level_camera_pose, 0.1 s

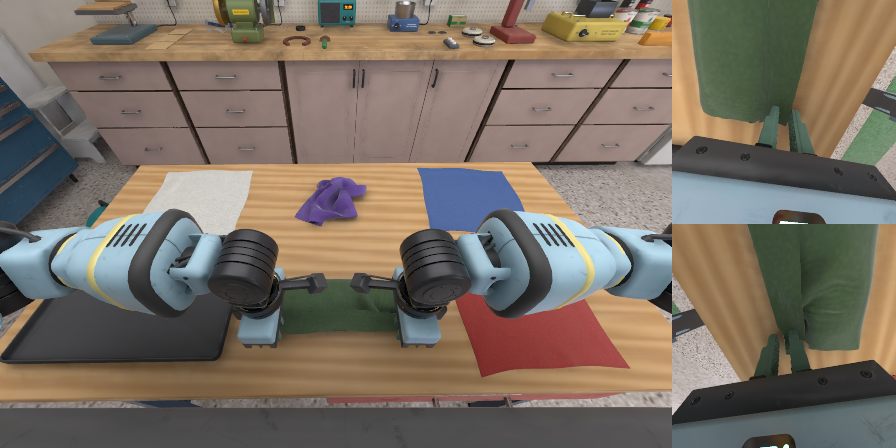R 120 480 170, 1 100 0, 0 0 100, 15. L -109 480 170, 0 100 0, 0 0 -100, 15. Base. Head 0 49. Camera 1357, 0 75 66, 100 0 0
R530620293501600500500500600015 L473620292500600500500500400015 B500500500 E500500

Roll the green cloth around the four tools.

R530620291501600500500500600020 L473620291500600499500499400020
